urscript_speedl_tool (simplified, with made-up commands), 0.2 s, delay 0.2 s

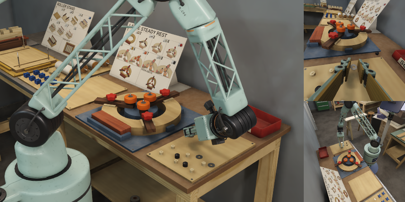R 147 774 1364, -31 54 78, 93 0 37, 24. Camera 827, 0 43 90, 100 1 0

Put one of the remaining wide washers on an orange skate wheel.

speedl(in_tool([0.003, -0.001, -0.002, 0.00, 0.00, 0.00]), a=5)
rq_move(223)
